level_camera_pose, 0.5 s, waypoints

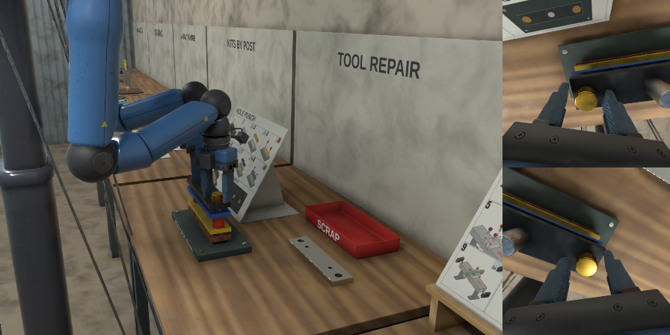R -85 421 1139, 0 100 -1, 82 0 -57, 52. L -153 424 1316, 0 100 1, 3 1 -100, 52. Base. Camera 569, 0 29 96, 100 0 0
R479605535500600499582500443052 L462606579500600501503501400052 B500500500

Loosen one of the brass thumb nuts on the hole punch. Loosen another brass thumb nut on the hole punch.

R479606535500600500582500443012 L462606579500600500503500400012
